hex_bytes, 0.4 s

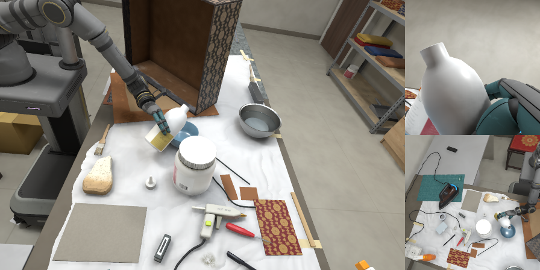R -35 547 561, 56 64 -53, 8 -68 -73, 65, tips 14 1 105, 18 79 105, 3 79 105. Camera 651, 11 70 71, 99 -16 0

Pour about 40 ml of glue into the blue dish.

79E804829740697614607800800800800800800800800800
